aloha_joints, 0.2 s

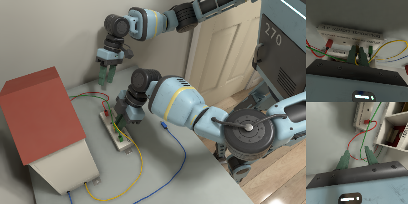R joints 72 16 -37 64 53 -75 62, 668 -131 94, 32 41 -85, 52 68 52, 46. L joints 84 9 -81 68 -146 77 -102, 639 59 52, 51 14 -85, -27 96 0, 11. Torso joints 464. Base. Camera 599 468 651, -13 -64 -76, -98 17 2
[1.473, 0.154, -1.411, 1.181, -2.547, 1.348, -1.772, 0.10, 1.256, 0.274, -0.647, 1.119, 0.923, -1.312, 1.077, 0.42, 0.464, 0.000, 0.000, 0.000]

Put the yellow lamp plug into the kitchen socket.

[1.460, 0.148, -1.419, 1.158, -2.553, 1.325, -1.771, 0.00, 1.261, 0.271, -0.647, 1.111, 0.923, -1.311, 1.073, 0.42, 0.463, 0.000, 0.000, 0.000]
